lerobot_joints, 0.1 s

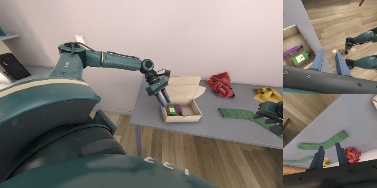R joints 57 12 -37 71 29 -88 -159, 658 -128 201, 47 6 -88, -15 99 -2, 30. L joints 96 71 -111 105 132 -55 -75, 426 228 206, 2 -70 -72, -100 -2 0, 30. Torso joints 452. Base. Head 46 42. Camera 88 60 587, 52 53 -67, 72 -70 0
{"right_j1.pos": 57.3, "right_j2.pos": 11.7, "right_j3.pos": -36.8, "right_j4.pos": 71.4, "right_j5.pos": 28.6, "right_j6.pos": -88.0, "right_j7.pos": -158.8, "right_grip.pos": 28, "left_j1.pos": 96.0, "left_j2.pos": 70.9, "left_j3.pos": -110.5, "left_j4.pos": 104.6, "left_j5.pos": 132.0, "left_j6.pos": -55.2, "left_j7.pos": -74.7, "left_grip.pos": 27, "t1.pos": 452.5, "forward.pos": 0.0, "left.pos": 0.0, "turn_left.pos": 0.0, "pan.pos": 46.0, "tilt.pos": 42.0}

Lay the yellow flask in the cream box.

{"right_j1.pos": 57.3, "right_j2.pos": 11.7, "right_j3.pos": -36.8, "right_j4.pos": 71.4, "right_j5.pos": 28.6, "right_j6.pos": -87.9, "right_j7.pos": -158.8, "right_grip.pos": 28, "left_j1.pos": 96.0, "left_j2.pos": 70.9, "left_j3.pos": -110.5, "left_j4.pos": 104.4, "left_j5.pos": 132.1, "left_j6.pos": -55.2, "left_j7.pos": -74.8, "left_grip.pos": 27, "t1.pos": 452.5, "forward.pos": 34.3, "left.pos": -32.2, "turn_left.pos": 6.2, "pan.pos": 45.9, "tilt.pos": 42.0}
